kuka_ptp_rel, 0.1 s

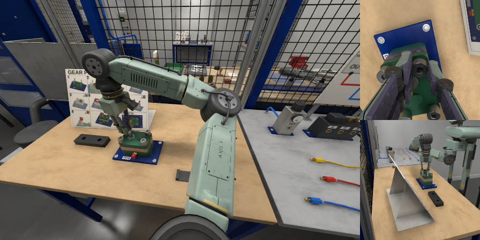R joints 13 107 -68 104 113 -106 19, 554 299 961, 0 0 -100, 98 -20 0, 20. Torso joints 556. Base. Camera 240 16 1297, 76 14 -63, 18 -98 0

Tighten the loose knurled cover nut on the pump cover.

PTP_REL {A1 0.85, A2 2.17, A3 -1.32, A4 0.12, A5 1.62, A6 1.97, A7 11.19}
GRIP(16.9)
SET_torso({t1 -1.0})
